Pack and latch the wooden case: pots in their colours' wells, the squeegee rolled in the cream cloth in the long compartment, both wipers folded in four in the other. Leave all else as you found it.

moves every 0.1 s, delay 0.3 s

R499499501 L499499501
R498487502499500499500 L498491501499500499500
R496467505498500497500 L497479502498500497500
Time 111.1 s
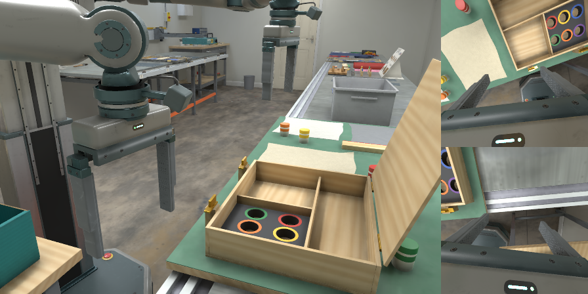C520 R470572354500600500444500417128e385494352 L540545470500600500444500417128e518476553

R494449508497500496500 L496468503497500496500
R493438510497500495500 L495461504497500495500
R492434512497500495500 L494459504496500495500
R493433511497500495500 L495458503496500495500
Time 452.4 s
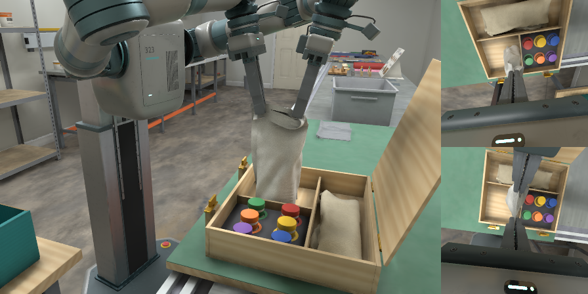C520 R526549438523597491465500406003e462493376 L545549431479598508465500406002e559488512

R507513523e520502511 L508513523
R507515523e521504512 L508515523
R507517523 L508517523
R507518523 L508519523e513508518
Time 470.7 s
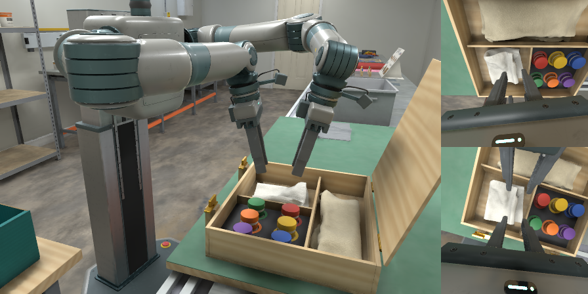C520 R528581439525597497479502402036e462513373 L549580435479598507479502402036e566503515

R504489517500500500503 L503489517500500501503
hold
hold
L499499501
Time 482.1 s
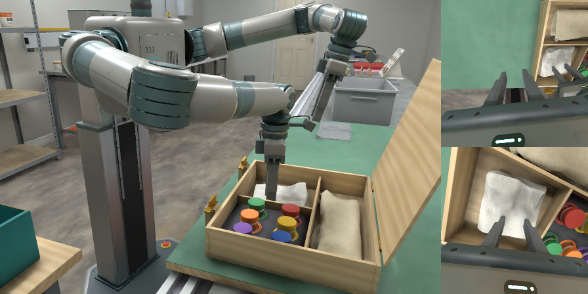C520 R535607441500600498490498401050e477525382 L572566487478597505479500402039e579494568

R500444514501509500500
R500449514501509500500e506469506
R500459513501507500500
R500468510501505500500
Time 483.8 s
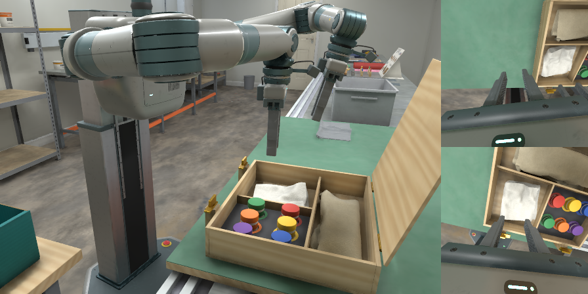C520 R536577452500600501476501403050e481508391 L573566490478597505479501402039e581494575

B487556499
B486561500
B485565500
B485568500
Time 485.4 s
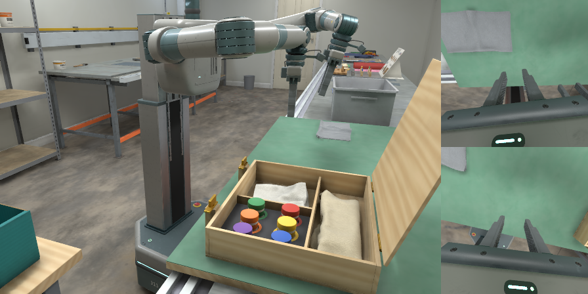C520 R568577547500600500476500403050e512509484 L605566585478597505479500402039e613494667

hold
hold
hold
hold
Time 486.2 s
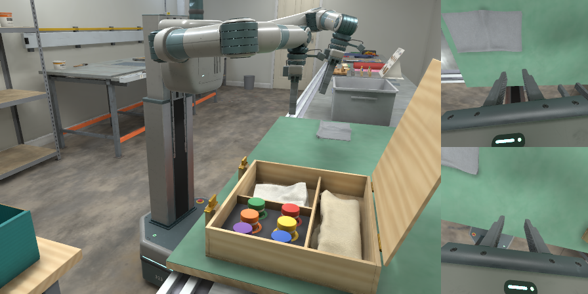C520 R570577553500600500475500403050e513508489 L607566591478597505479500402039e615494672

L509503495506482497500
L511504495506478497500
L512504495505477497500
L511505495505476497500
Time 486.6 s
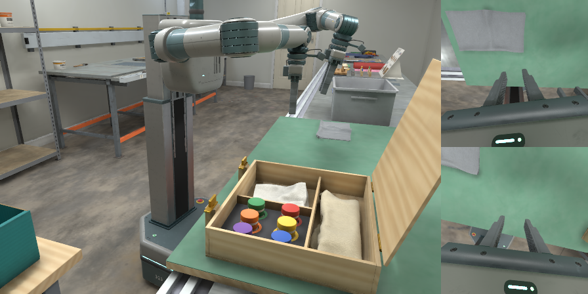C520 R570577553500600500475500403050e514508489 L609566590479597508489506401039e614493670

L511506495504476496500
L511507495504476496500e499499490
L511507495504476496500e498496490
L511507494504476496500e498497490
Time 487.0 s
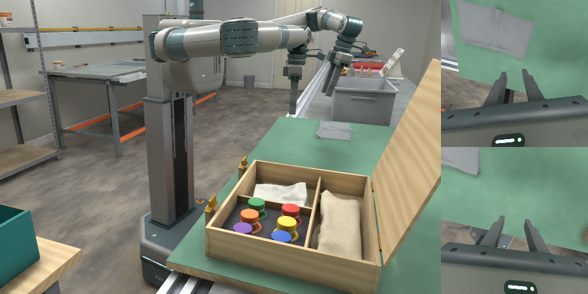C520 R570577553500600500475500403050e514508489 L612568589479598508511511401039e614493667

L511507495504476496503
L510508495504476496500
L510508495503476496500
L509509495503476496500
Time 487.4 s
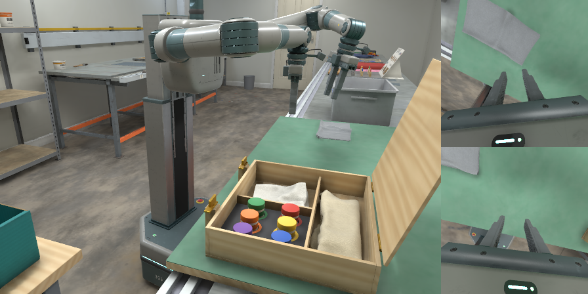C520 R570577553500600500475500403050e513508489 L616570587481598508537514408040e614491665

L510509495503476496500
R500499502 L510510495503476496500
R502500504500500499497 L509510496503476496500
R504500507 L508510496502476496500
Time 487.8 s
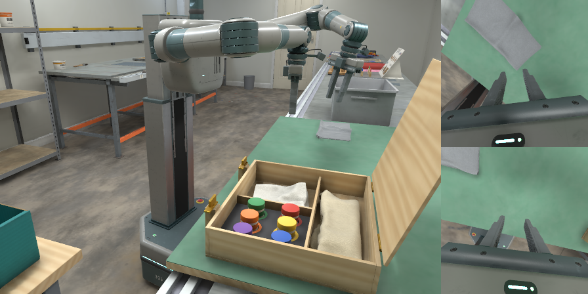C520 R570577553500600500475500403050e513508489 L619573586483598507559516421042e613492663

R506501510499501498500 L508510496502476496500
R507501512499501498500 L508511496502476496500e499501492
R508502513499501497500 L508511496502476496500e498499491
R509502513499501497500 L507511496501476496500e499500492
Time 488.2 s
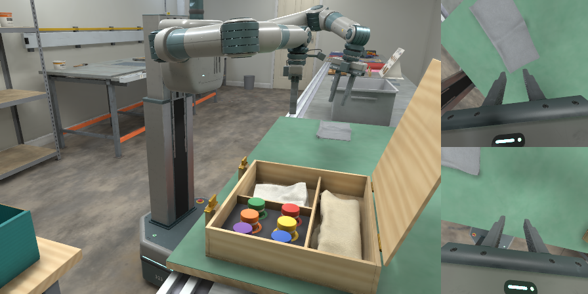C520 R571577554501600500475500403047e515509490 L622577584485599506578515440042e613492662

R509502513 L507511496501476496503
R509502513499501497500 L506512496501476497500
R510503514499501497497 L506512497501475497500
R510504514499501497497 L506512496501475497500
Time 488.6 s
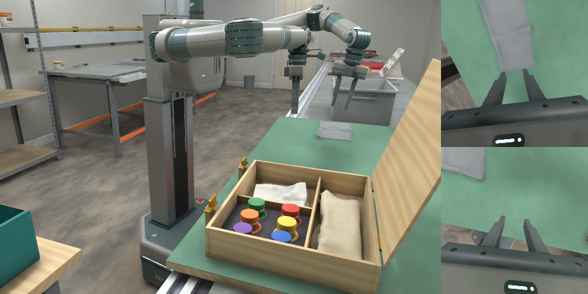C520 R574578558504600499474500403047e518509493 L625581583488599504593512465045e613491660

R509504514 L506512497500475497500
R509504513500501498500 L505512496500476497500
R509504513499501497500 L505513497500476497500
R510504513499502497500 L504513497500476498500
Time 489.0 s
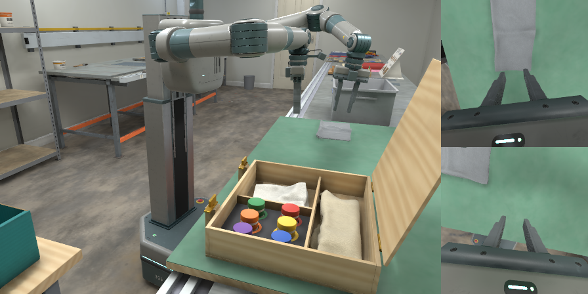C520 R577579562506600498473500404044e522509496 L627584582490599503599510488045e613492659

R509505513499501497500 L504513497500476498500
R509505512499501497500 L504513497499475498500
R509505512499501497497 L504513497499475498500e500504494
R509505512500501497497 L503513498499475499500e500504494
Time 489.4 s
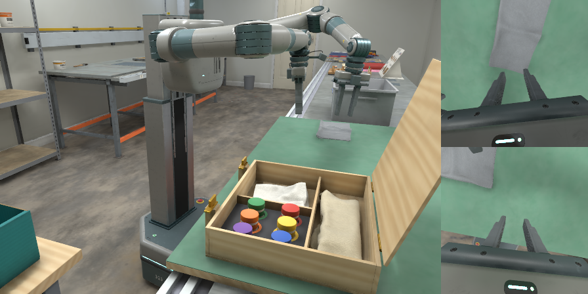C520 R580581566508600497472499404044e525510500 L629589581492600501599508513045e613494658

R510506512500501497500 L503513498500476499500
R510506512499501497500 L503513498499476499500
R509507512499501497500 L502513498499476499500
R509507512 L502513498499476500500e502511498
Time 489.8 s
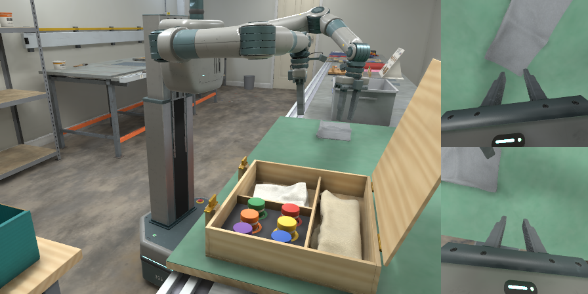C520 R583583570511599496471500404041e528511503 L631593580494600498592507539045e613494657

R509507511499501497500 L502513499500476500503e503515499
R509507511 L502514499500476500500e504518499
R509508510499501497497 L501514499500475500500e503515498
R509508510499501497500 L501514498499475500500e501509496
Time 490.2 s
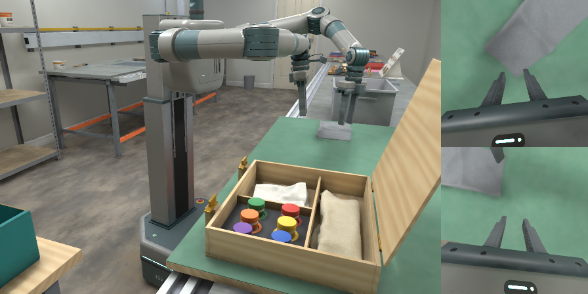C520 R586585573514599495470499405041e531513506 L632597579495600496579507561046e614496657

R509508511499501497500 L500514499499475500500e501508495
R509508510500501497500 L500514499500476500500e501511497
R509508510500501497500 L500513499500477500500e503517500
R509509510500501497500 L500513499500480500500e503518500
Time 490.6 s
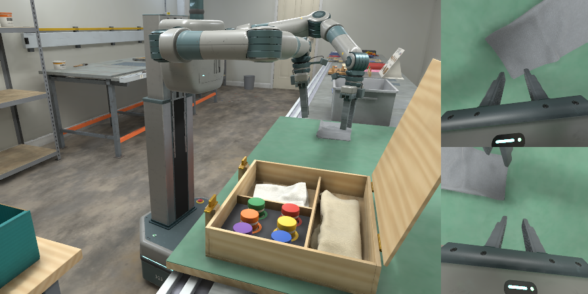C520 R589588577516599494469499405038e534514509 L633602579496600495560507580048e614499657

R509509510499501497500 L500511500500485500500
R508509510499501497500 L499510500
R508509509499501497497 L499508500
R508509508499501497497 L499508500
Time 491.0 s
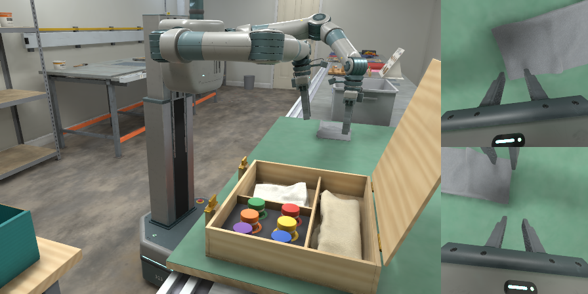C520 R593591580519598494468500405038e536516512 L633606578497600494539507592048e615503657

R507508507 L498508500
R506506506500501498500 L498508500
R504504505 L498506500
hold
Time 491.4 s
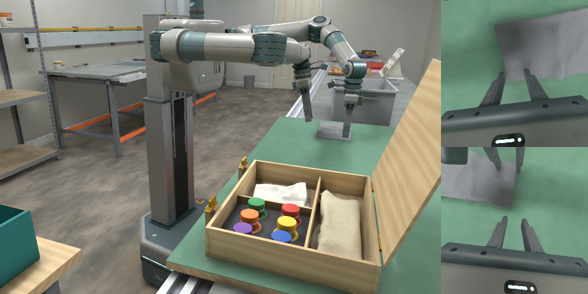C520 R595594583522597492467500406035e538518516 L633609578497600494534507594048e615505657

R500501501 L499501500
hold
hold
hold
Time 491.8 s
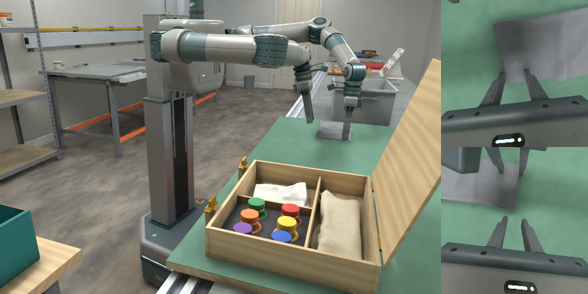C520 R597595584523597492466500406035e539519517 L633611578497600494534507594048e615505656

hold
hold
R499499499
R498499498
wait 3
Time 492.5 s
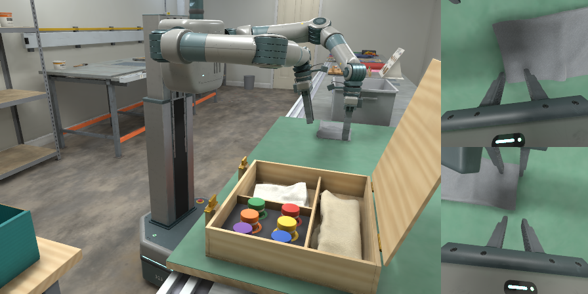C520 R597596584523597492466500406035e539519517 L633611578497600494534507594048e615505656

hold
L499501501
L499501502499500500505
L500500503
L500500504
L501501506
L501501507
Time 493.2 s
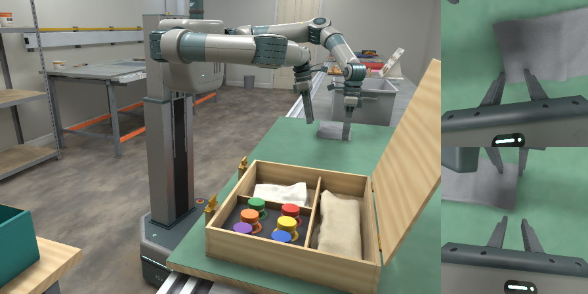C520 R597596584523597492466500406035e539519516 L633611578497600494534507594052e615505657

L501501507
L501501506
hold
hold
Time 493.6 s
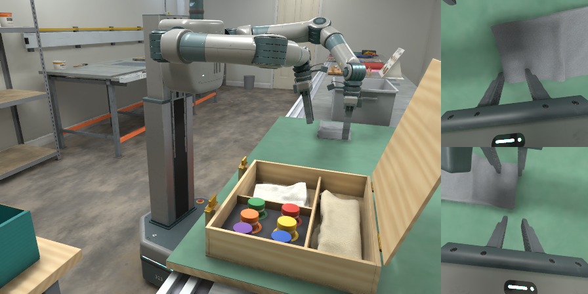C520 R597596584523597492466500406035e539519516 L634611580497600493534507594053e616505658

hold
hold
hold
L500501502502500499500
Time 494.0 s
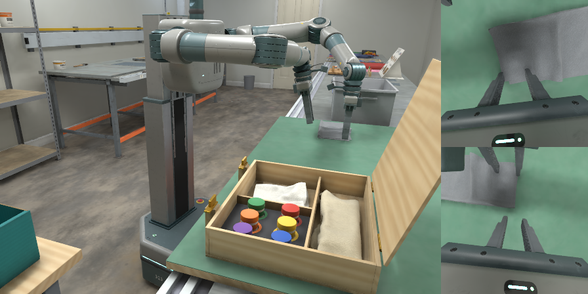C520 R597596584523597492466500406035e539519516 L634611581497600493534507594053e616505659

L500502503503500499500
L500502503505500498500
L500503502506500498500
L499504501506500497500
L499505501506500498495e497506485
L499504502504500498500e499508490
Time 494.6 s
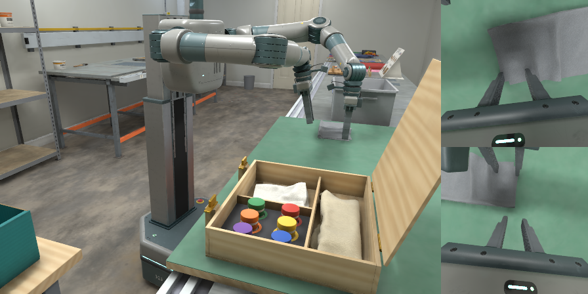C520 R597596584523597492466500406035e539519516 L634611581499600497534503594053e615505656

L500504504503500499492
L500503504501500500492
L501503506501500500500
L501503507501500500495
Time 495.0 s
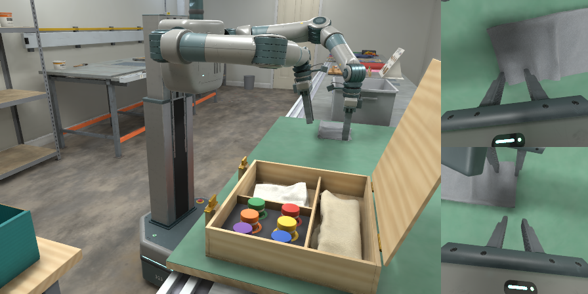C520 R597596584523597492466500406035e539519516 L634612581501600502534498594045e615505653

L501503507501500500492
L501503507
L501503506
hold
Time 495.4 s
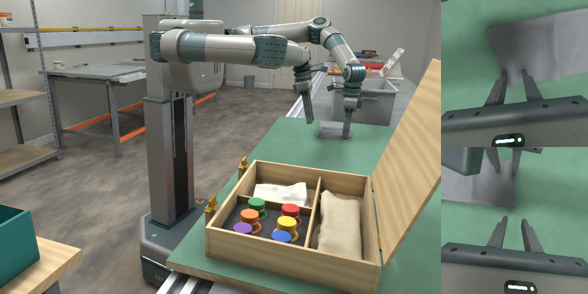C520 R597596584523597492466500406035e539519516 L635612582501600502534498594032e615505654

hold
hold
hold
L500503505502500499495
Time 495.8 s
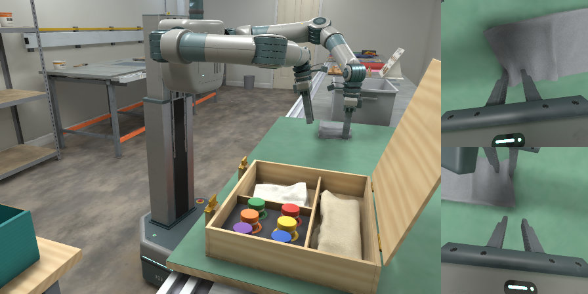C520 R597596584523597492466500406035e539519516 L635612583501600502534498594032e615505655

L500503505502500499492
L501503506
L500502506502500500492
hold
L500502505502500500495
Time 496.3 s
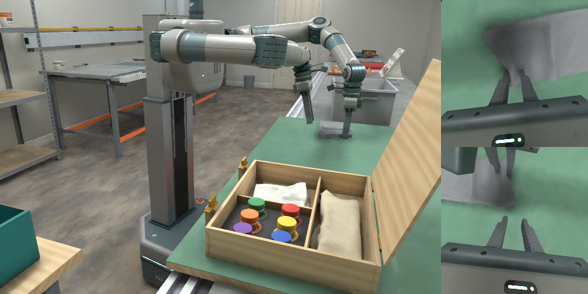C520 R597596584523597492466500406035e539519516 L635612583501600503534497594025e615505655

L500502505502500499500
L500502504502500499495
L500502504
L500502504502500499497
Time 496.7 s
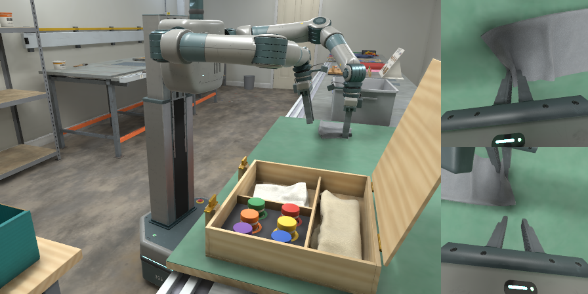C520 R597596584523597492466500406035e539519516 L635612584501600504534496594013e615505655

hold
L500501504502500500503
L499501504501500500500
hold
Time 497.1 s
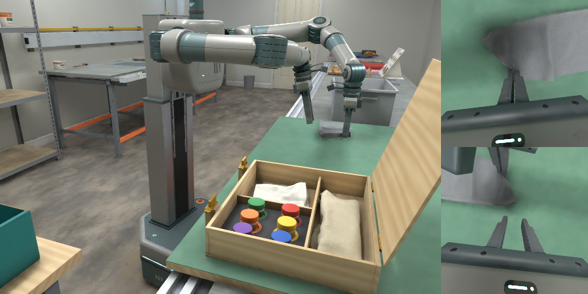C520 R597596584523597492466500406035e539519516 L636612585502600505534495594004e615505655

hold
L499501502501500500497
hold
L499501502
